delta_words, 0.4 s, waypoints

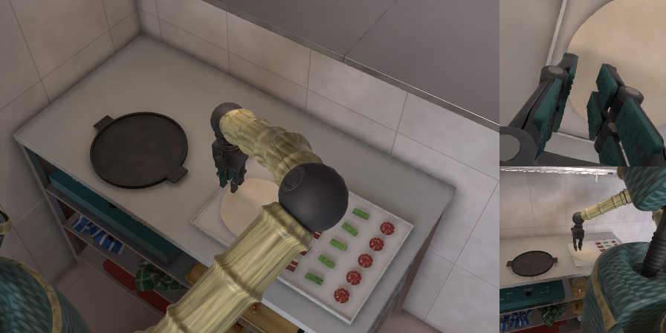R -64 1251 948, 0 100 -2, 84 0 -54, 22. Camera 1340, -1 78 62, 100 1 0

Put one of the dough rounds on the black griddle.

R right 1 down 56 away 6 tipaway 0
